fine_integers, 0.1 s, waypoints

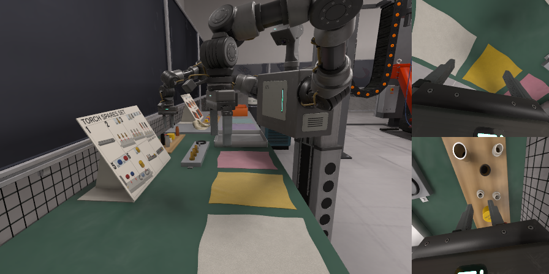R 595 -416 111, 0 0 -100, 95 -32 0, 34. L 504 384 216, 0 0 -100, 0 -100 0, 110. Base. Camera 667 945 349, -21 -95 -23, -97 22 -3
59536,-41616,11071,-25531,-18260,2,3377,50369,38365,21632,31413,-17,-8,11000,0,0,0

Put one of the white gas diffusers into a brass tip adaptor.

59569,-41639,10082,-25481,-18375,-24,3377,50380,38334,21642,31415,-18,-6,11000,18,0,12
